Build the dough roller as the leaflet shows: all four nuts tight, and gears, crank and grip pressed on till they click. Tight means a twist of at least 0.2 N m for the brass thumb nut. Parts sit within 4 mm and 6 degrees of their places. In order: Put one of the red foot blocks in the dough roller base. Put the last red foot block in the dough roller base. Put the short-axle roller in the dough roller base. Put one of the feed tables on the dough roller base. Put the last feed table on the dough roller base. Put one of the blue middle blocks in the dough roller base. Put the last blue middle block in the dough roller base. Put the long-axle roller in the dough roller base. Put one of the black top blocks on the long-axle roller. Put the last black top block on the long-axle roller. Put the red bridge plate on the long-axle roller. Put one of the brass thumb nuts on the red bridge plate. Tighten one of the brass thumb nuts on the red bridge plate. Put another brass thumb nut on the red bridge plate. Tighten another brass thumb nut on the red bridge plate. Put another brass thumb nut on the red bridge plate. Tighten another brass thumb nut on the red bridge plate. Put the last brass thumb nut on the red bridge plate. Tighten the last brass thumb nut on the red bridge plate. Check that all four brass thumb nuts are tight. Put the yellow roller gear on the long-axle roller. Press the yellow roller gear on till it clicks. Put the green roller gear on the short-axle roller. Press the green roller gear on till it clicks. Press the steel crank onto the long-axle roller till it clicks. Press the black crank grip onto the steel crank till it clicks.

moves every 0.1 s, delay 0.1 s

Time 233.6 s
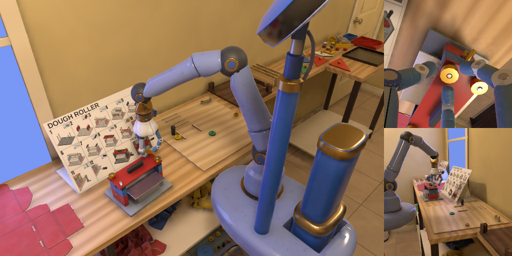C535 R454693482500600500579500438036t500474646i523513647m478513647e530599476

R500504500500467500500i494497500m506497500
R500502500500481500500t500504499i494497498m506497498
Rt500506497i491495495m509495495
R500500500500499500500i491495495m510495495
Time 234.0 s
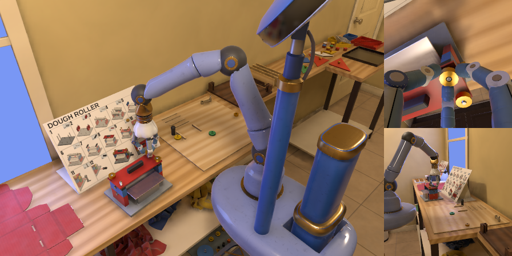C535 R454695482500600500599500485023t500481646i517510647m482510647e530600479

Rt500502499i496497498m506497498
R500499500500502500500t500502499i494496497m507497497
R500499500500513500500
R500500500500526500500t500503499i494497497
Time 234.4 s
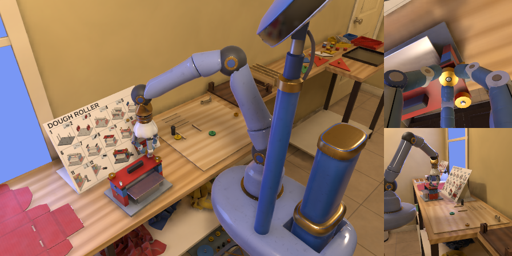C535 R454695482500600500599500485021t500482645i516509646m483509646e530600479

R500500501500541500500m507496497
R500499501500551500500i492499497m507495497
R500499501500555500500t500504499i491499497m508493496
R500499501500557501500t500504498i490498496m509493495
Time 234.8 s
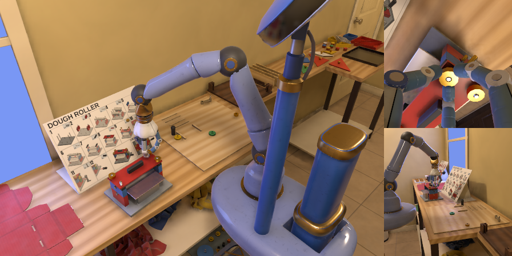C535 R454695482500600500576500435020t500483645i516508646m484510646e529599477

R500500500500557501500t500504498i489497495m510492495
R500500500499557500500
R499499500499556500500m509492495
R499499501500557500500i488498495
